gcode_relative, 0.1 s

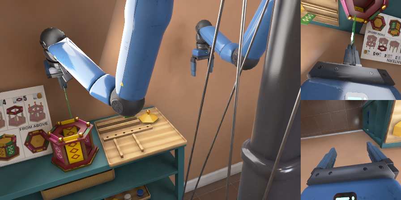R 554 -264 1018, 0 0 -100, 0 100 0, 94. L 525 418 1110, 50 -2 -87, 3 100 -1, 2. Base. Camera -410 458 1450, 82 -36 -44, -42 -91 -5

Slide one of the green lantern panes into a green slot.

T2 G91 G1 X-2.6 Y9.1 Z0.9 A0.2 B0.1 C-4.0 S0.0
